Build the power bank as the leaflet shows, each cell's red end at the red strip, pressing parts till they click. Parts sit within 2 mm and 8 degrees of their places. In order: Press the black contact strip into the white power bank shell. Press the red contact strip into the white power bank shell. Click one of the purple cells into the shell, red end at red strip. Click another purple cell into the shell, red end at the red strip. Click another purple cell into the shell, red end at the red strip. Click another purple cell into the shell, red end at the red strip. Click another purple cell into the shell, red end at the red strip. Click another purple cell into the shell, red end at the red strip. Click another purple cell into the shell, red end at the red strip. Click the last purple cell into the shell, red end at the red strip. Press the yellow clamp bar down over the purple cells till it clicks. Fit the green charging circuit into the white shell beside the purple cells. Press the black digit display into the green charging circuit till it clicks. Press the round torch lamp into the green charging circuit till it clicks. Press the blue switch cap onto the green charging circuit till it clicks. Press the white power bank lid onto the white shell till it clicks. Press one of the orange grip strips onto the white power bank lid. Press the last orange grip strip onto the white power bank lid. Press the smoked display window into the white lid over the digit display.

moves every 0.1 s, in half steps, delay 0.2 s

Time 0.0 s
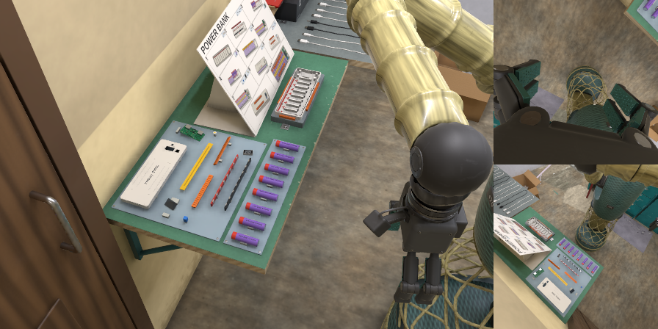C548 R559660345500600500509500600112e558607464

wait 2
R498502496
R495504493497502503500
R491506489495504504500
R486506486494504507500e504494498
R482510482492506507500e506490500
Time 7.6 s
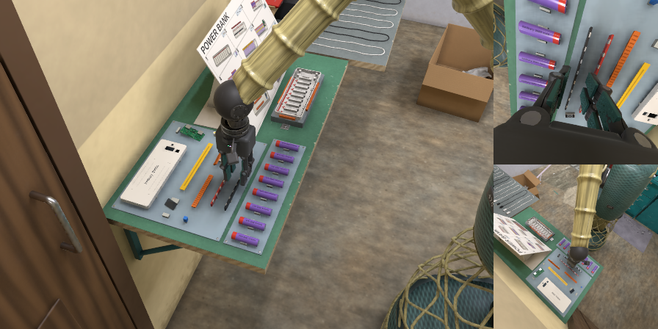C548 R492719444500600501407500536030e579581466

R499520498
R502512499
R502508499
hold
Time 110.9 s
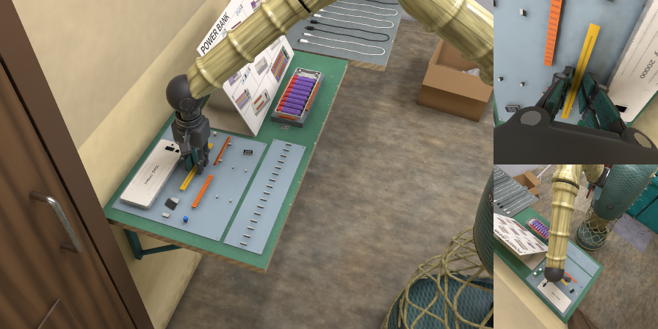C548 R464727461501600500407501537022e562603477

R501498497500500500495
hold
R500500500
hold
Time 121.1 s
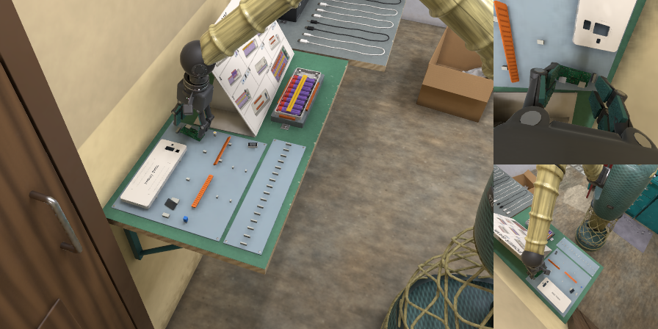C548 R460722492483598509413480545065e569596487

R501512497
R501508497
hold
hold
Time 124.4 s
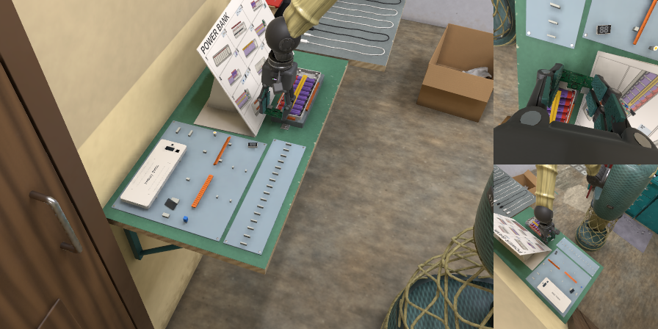C548 R519715501495600502408495538053e605571503

R550500596500498496500
R550498596498498496500
R549498594498498496500
R547498593500498496500
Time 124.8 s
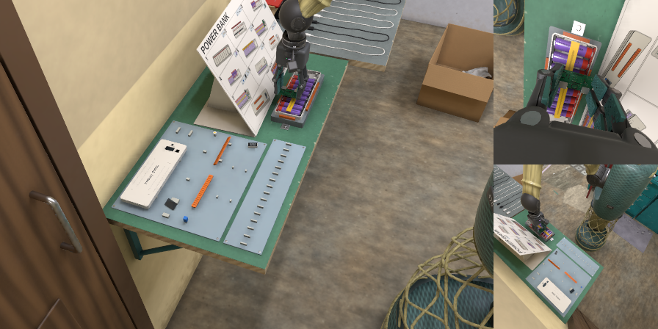C548 R530715523498600500407498537053e616572518

R544500586
R538500571501500497500
R531500559
R519506540
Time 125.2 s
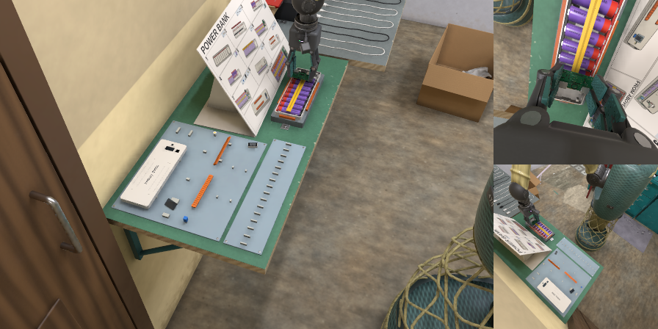C548 R541716542500600499407500536053e627575530

R512510523
R505504511
hold
R500498500500498500500
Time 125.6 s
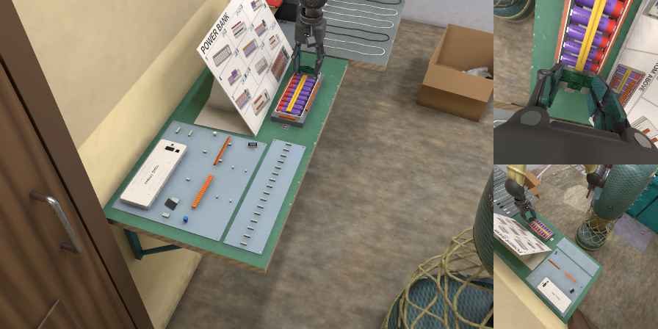C548 R545717550501600499407501536053e631577535

hold
hold
hold
hold
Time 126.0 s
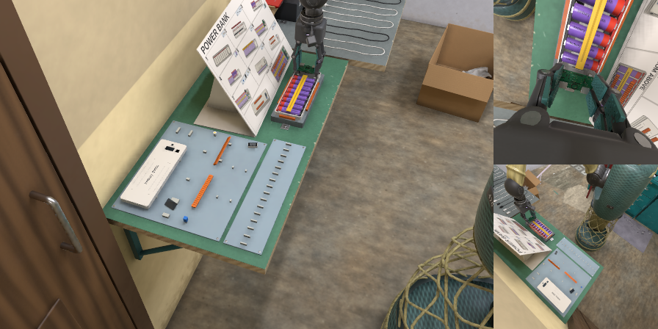C548 R545717550501600499406501535053e631577536

R500498496
hold
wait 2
R500502500499502498500
R501506502
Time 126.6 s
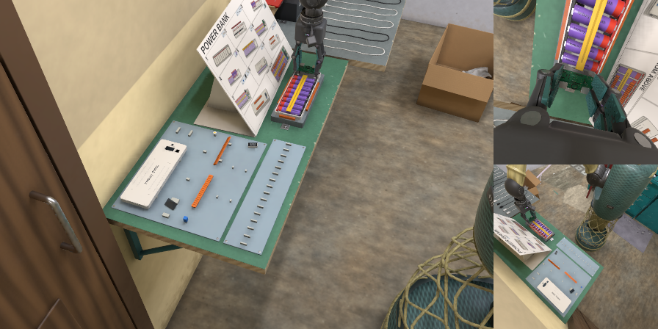C548 R545717550501600499406501535053e631577535

R501512502
R500516500
R501514497
R501510497
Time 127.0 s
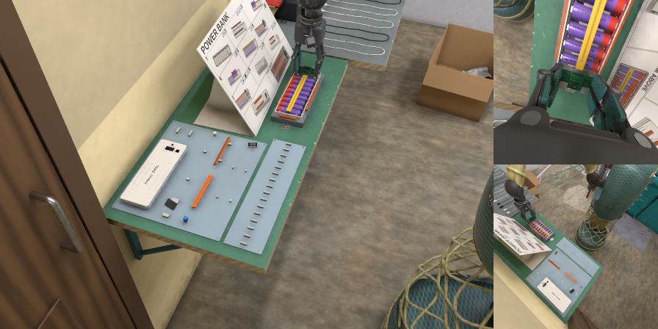C548 R545718550502600499407502536053e630578536

R500510500
R500512500
R499516498
R500522500
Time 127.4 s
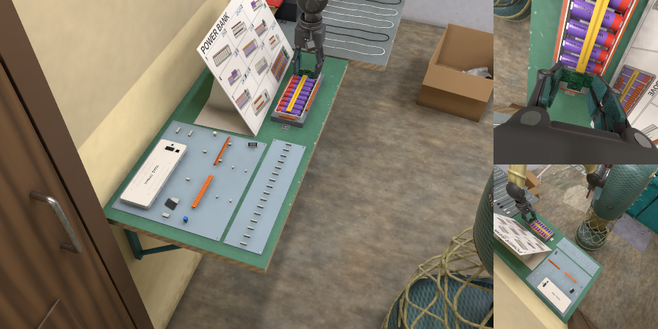C548 R545721550502600499407502536053e629579536

R500522500
R500522500
hold
hold
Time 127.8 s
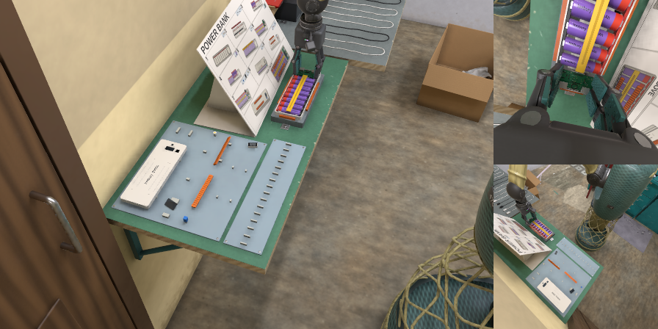C548 R545721550501600499407502536053e628579536

R500526500
R500530500
R500534500
R500536500
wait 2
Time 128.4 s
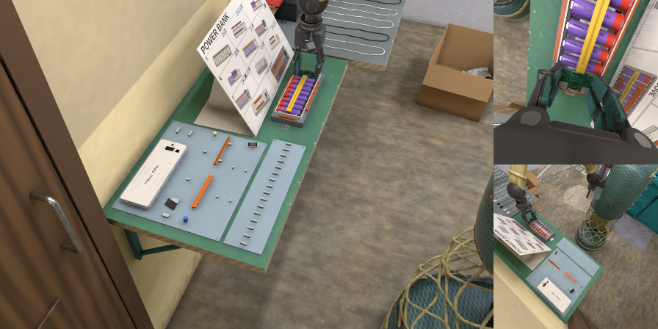C548 R545722550501600500407501536053e627579536

R500522500
R500508500497500499510
R500504500497500499509
hold
hold
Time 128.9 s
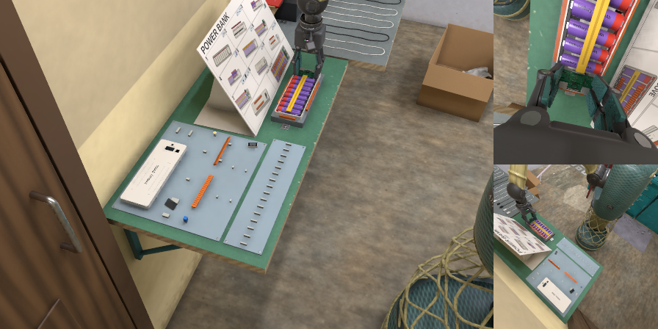C548 R545721550502600500407502536055e628579536

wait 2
R500502500
R500500500
R500498500
R502488499
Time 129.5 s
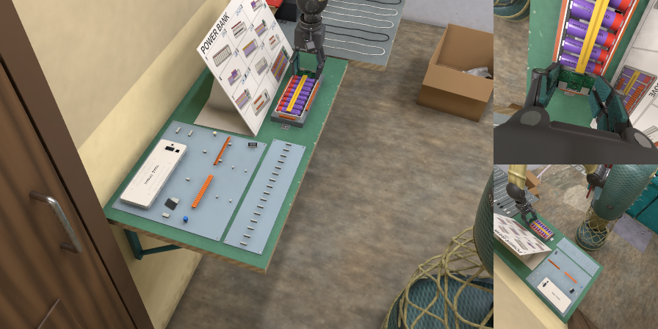C548 R545722550502600499407502536062e628579536

R500478496
R491474482
R479480465500498500472
R469490446500496500500
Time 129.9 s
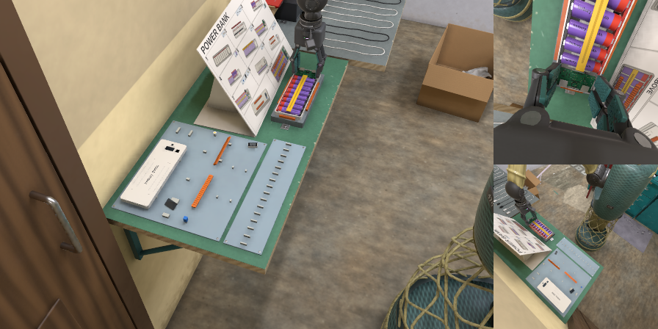C548 R545719550502600499407502536062e630578536

R463496431500494500500
R454498419500490500500
R452498414500488500500
R449500413501488502500
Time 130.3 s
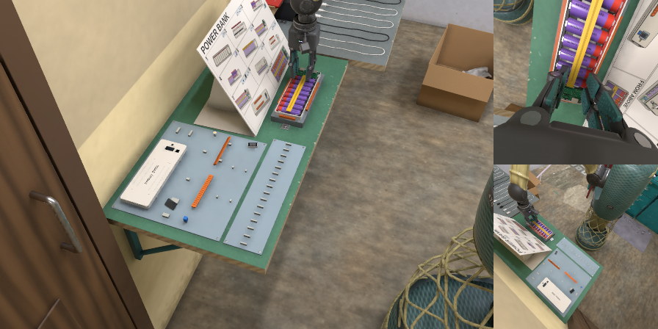C548 R538717539502600499406502533034e625576530

R451500412499488503500
R451498412498486501500
R452500414500486500500
R450500415500486500500
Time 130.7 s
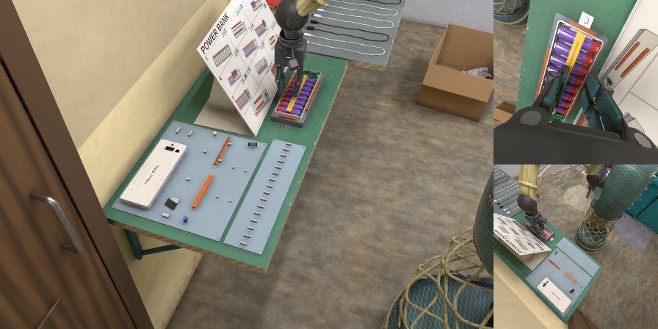C548 R527716521502600500403502525034e614575522

R450500415499486503500
R452500414499488503500
R453500416500490500500
R450500421500490500500
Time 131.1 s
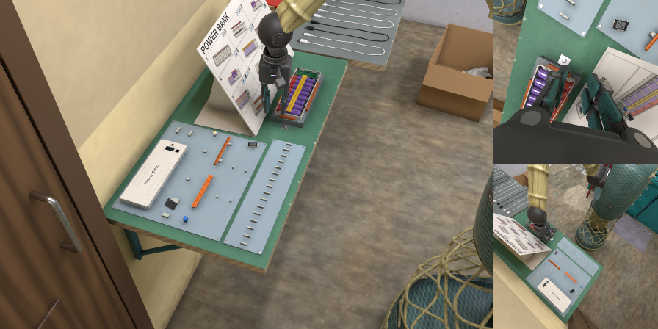C548 R516716502502600500401502514034e603577512

R454502430498492501500
R462510455498494501500
R470520480
R482526494
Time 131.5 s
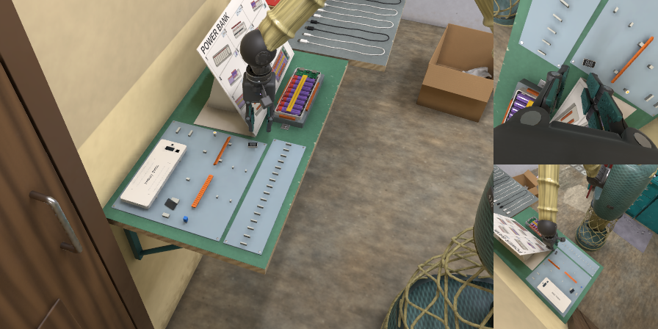C548 R507716487502600501400502507034e593579503

R493522499
R500512500
R502504499501498502500
hold
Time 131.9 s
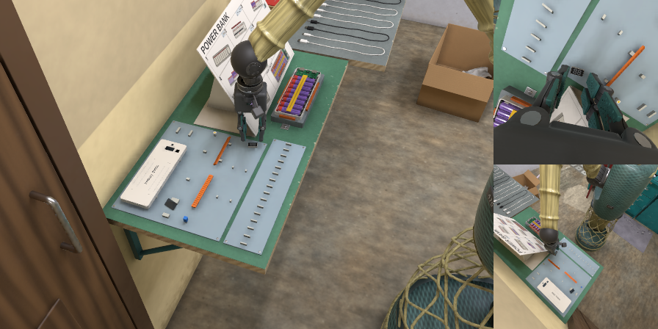C548 R501721483502600500400502505034e588583501

R500498500500500500500
R500500500
R502510499
R502520499501498502500
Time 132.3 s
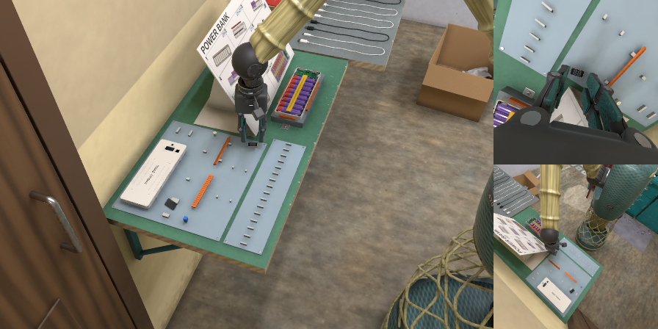C548 R501722482501600500400501504034e588583501

R500524500
R500520500
R500512500
R500508500
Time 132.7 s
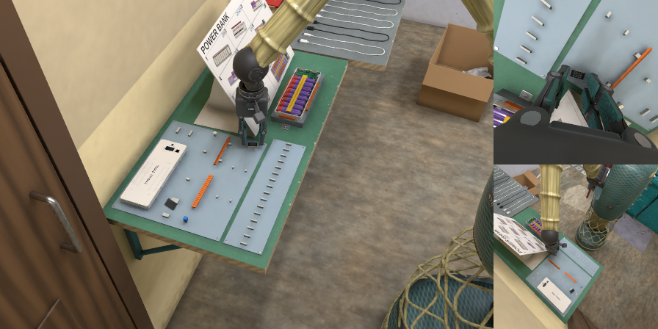C548 R501725482500600500400500504034e586584501

hold
hold
R500500500500500500487
hold
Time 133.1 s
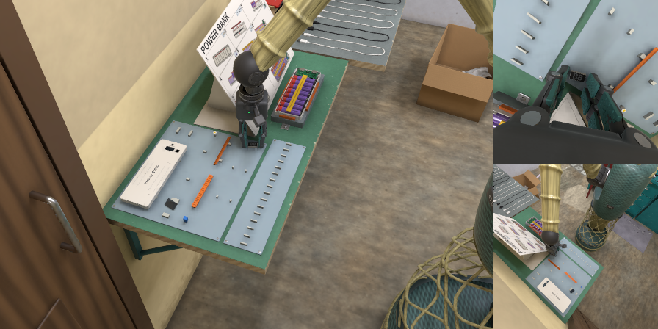C548 R501728483500600500400500504034e585585501

hold
hold
hold
R500500500500500500494
hold
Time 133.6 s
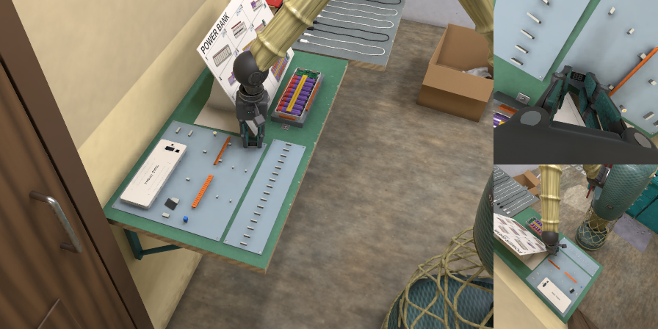C548 R501728483500600500400500504025e585585501

hold
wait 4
R501492502
R503480501
R502462499500502500500
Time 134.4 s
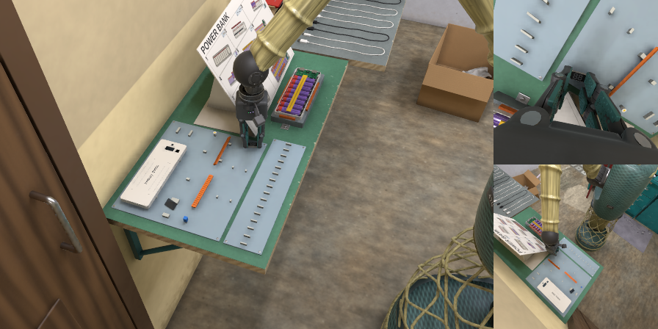C548 R501727483501600500400500504025e585585501

R504450500
R520448511500504500500
R537458526500506500500
R550476553499510498500
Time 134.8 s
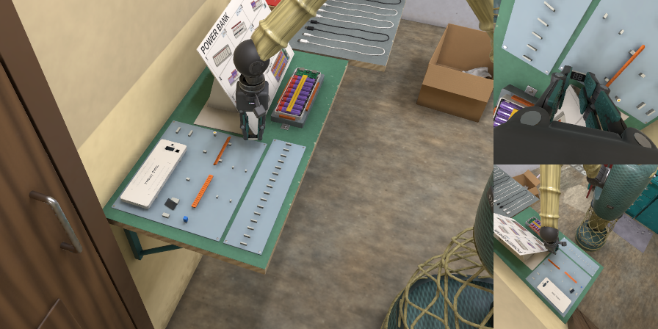C548 R502719483500600500400500505025e589582501

R553492578499512498500
R553500588499512498500
R552500589500512500500
R551500587502514499500
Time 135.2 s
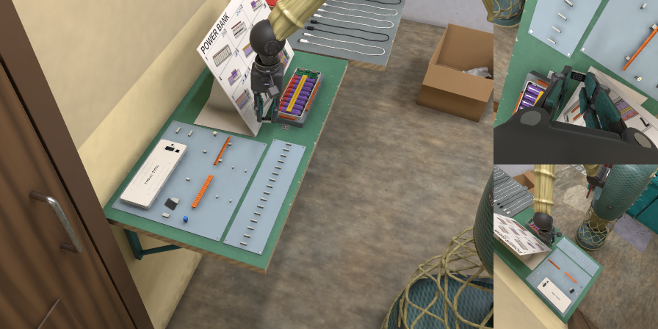C548 R513715496500600500401500513025e600576508

R551498587502514499500
R552500589502514499500
R552500591502514499500
R552500589501514497500
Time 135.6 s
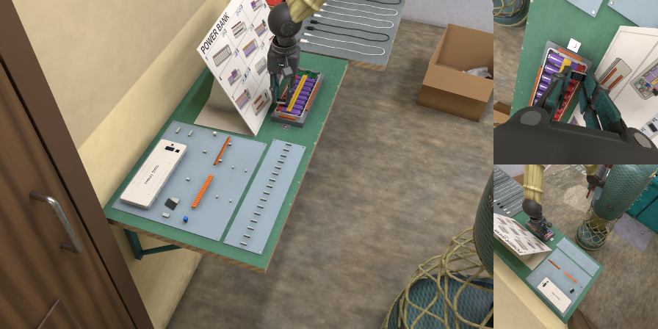C548 R524715516500600499403500523025e611575518

R551498587501512497500
R547498584502510499500
R544500577500508500500
R537502565500506500500
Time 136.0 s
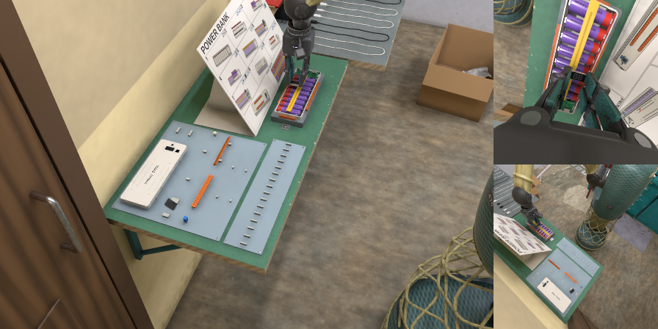C548 R536715535501600499405501532025e622575527

R530502552502504499500
R521506535
R512508519
hold
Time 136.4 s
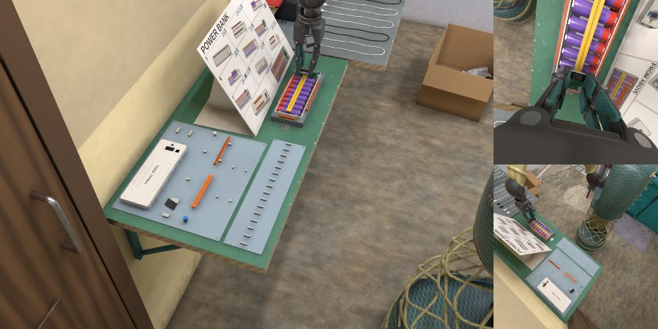C548 R544716548501600499407501536025e630576534

R501500502
hold
hold
hold
hold
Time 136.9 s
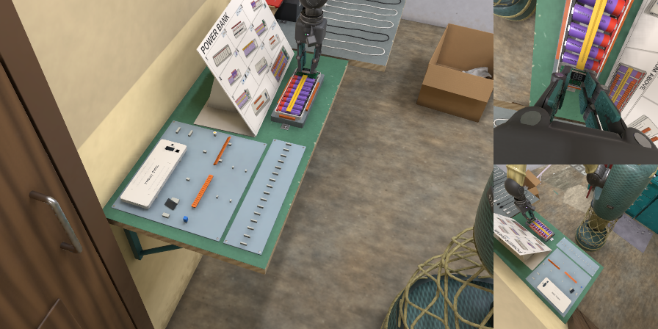C548 R545717550501600499407501536025e631576535

R501502502
R502504504
R502504506
R502504504
R501508502
R500510500
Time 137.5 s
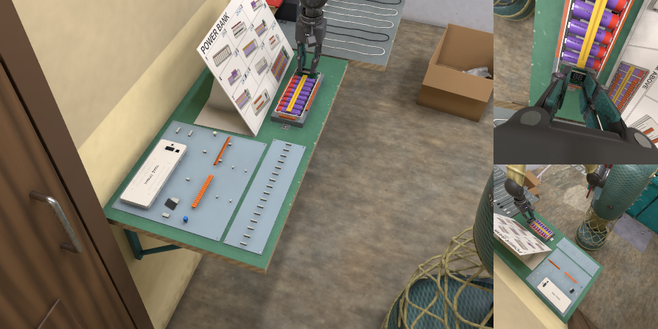C548 R545718551501600499407501536025e631577535

R499508498
R501506497
hold
R500500500500500500510
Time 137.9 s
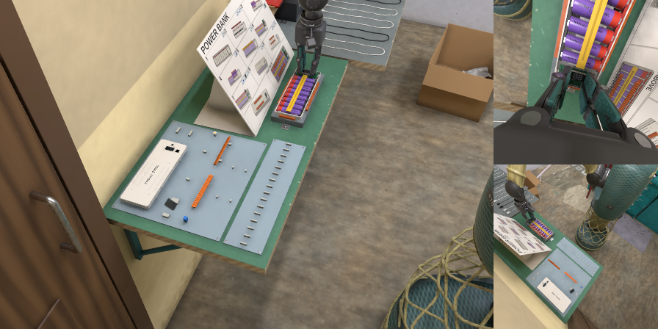C548 R545720551501600499407501536025e630578536

R500500500500500500507
hold
hold
hold
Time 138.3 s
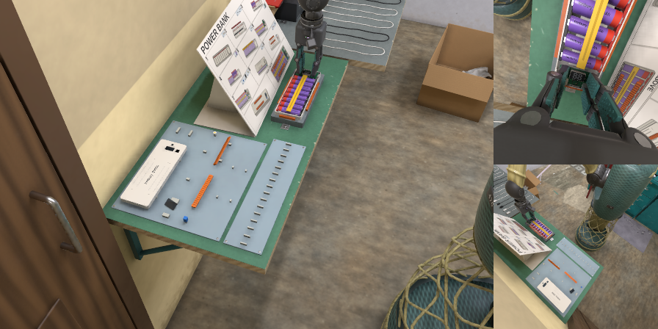C548 R545720551501600500407501536032e630578536

hold
R499494498
R501488497500500500490
R504490500500500500468
R508496503
hold
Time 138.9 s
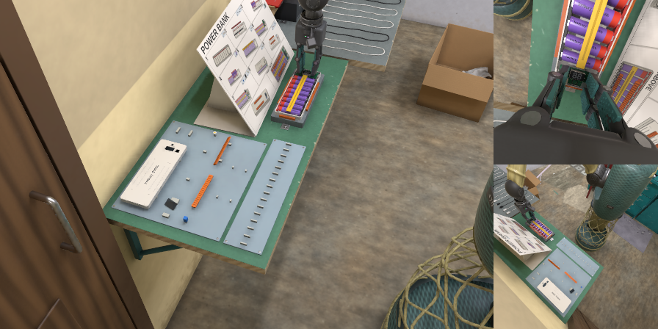C548 R545719551501600499407501536032e630577535

hold
R500504500
R500506500
R500508500
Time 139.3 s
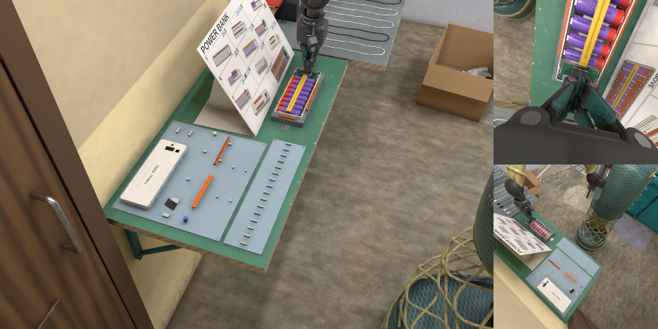C548 R546719552501600499407501536000e631577536

R499506498
hold
R498502496
R497502497
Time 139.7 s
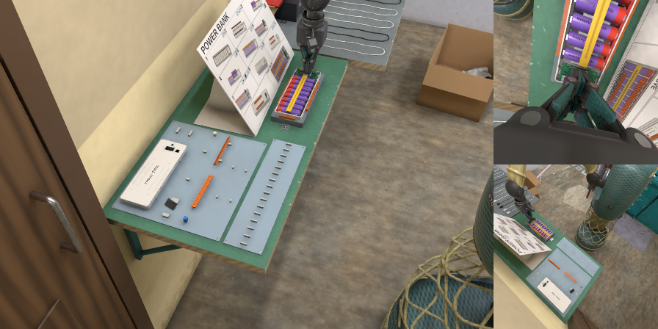C548 R546720552501600499407501536000e630578536

R495502498
R496502500
R497502499
R497502499
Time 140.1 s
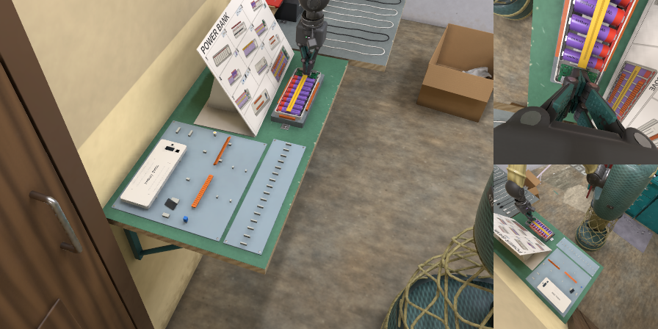C548 R545720552501600499407501536000e630578536

R497502499500500500500
R499506498
R500510500
R500516500
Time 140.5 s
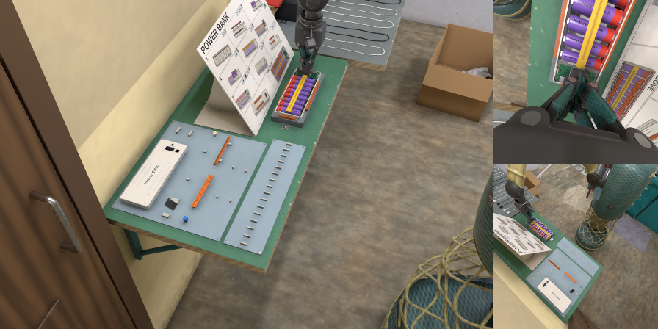C548 R545720552501600499407501536000e629578536

R500522500
R500524500
hold
hold
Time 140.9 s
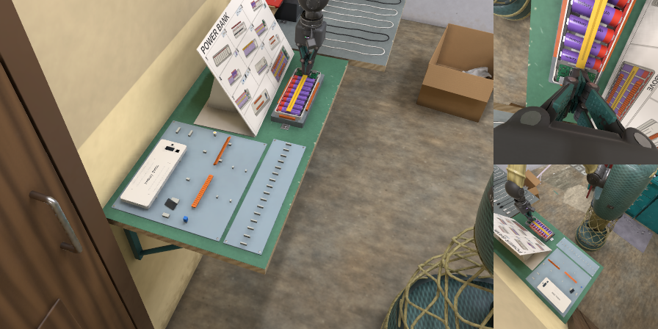C548 R545720552501600499407501536000e629579537

R500530500
R500536500
hold
R500536500
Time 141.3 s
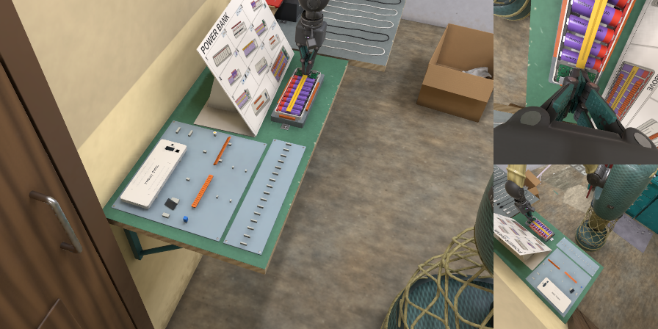C548 R545720552500600499407501536000e630579537

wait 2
R500510500
R498488496e507494495
R490478480
R482476460502498499530
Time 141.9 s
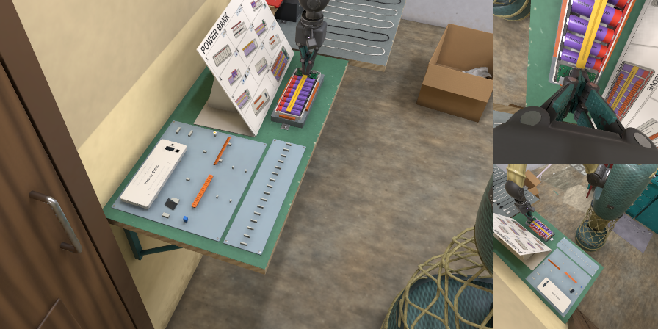C548 R545720552500600499407501536000e630579537

R470486437
R461496421500498500500
R455500410498496501500
R453498405500494500500
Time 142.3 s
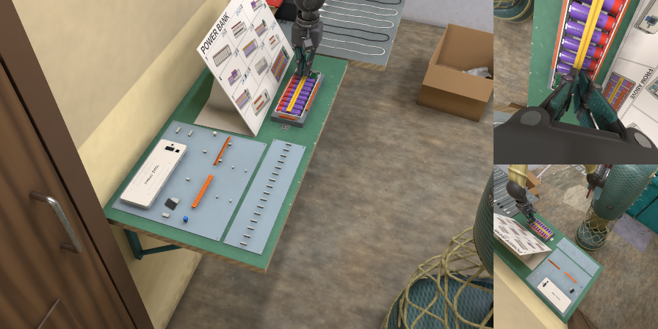C548 R541716544501600500406501535016e627576532

R452498405500494500500
R452500403498494501500
R451500406498494501500
R452500405498494501500
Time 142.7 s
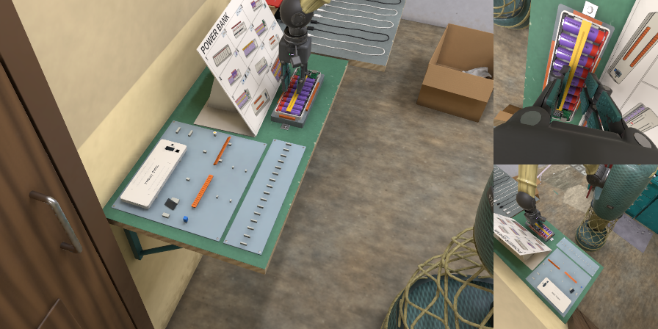C548 R532716526502600500405502532030e616574522

R452500403500492500500
R452498403501492502500
R452500405499494503500
R453500407498494501500
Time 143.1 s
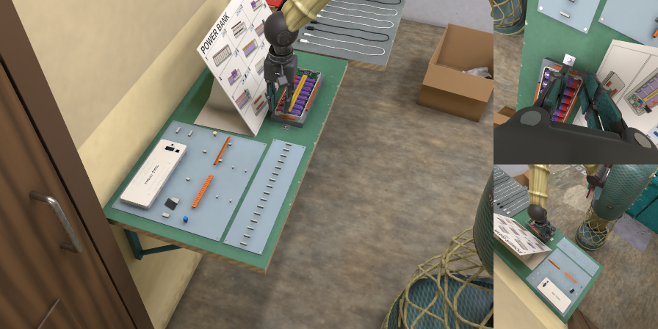C548 R520716503502600500404502527030e605575510

R452500405498492501500
R451500406498492501500
R444500411498492501500
R435502421500494500500
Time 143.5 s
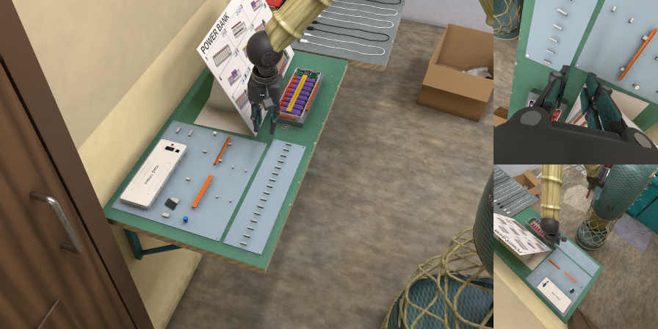C548 R509716482501600500402501521030e595576499

R419504449500494500500
R405508478499494503500
R399510513499494503500
R402510536498494501500
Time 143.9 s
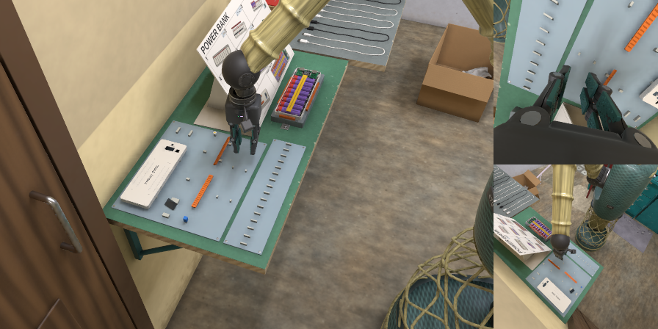C548 R494717466502600501401502516030e583582489

R421508556498496501500
R444508568501496502500
R481504570
R510502561501498502500
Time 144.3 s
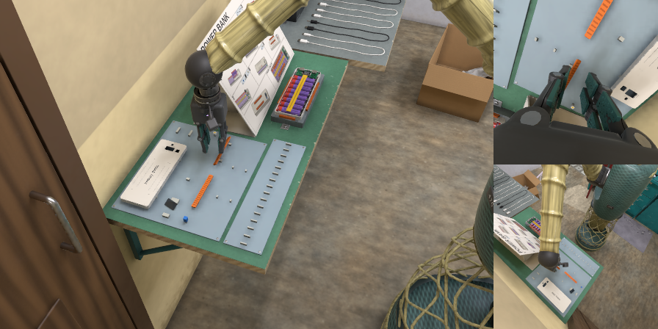C548 R474719472502600500401502512030e572595492

R518502544
R513506527
R505506511
R502502504
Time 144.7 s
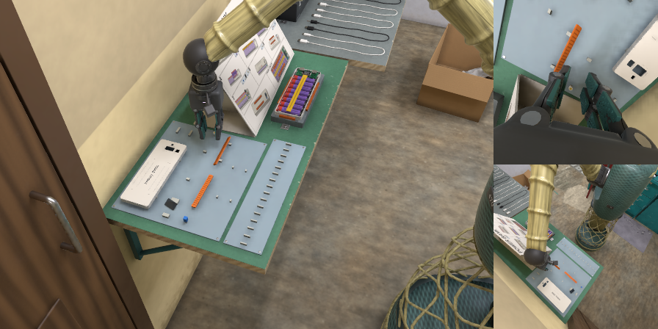C548 R473720485502600500401502511030e573597499

hold
hold
R494500485500500500514
R488500466
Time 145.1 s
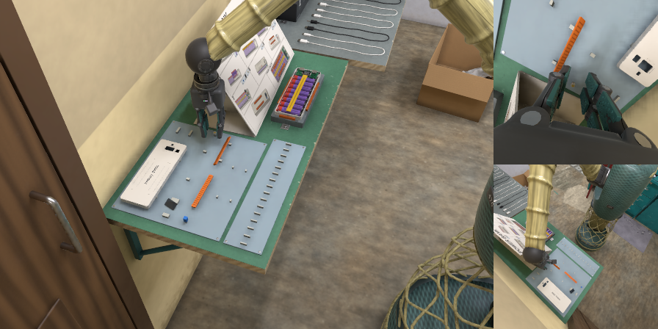C548 R474721486501600500401501511030e573597500

R491498445500502500500
R502492430
R535486432501504502500
R568480440500506500500
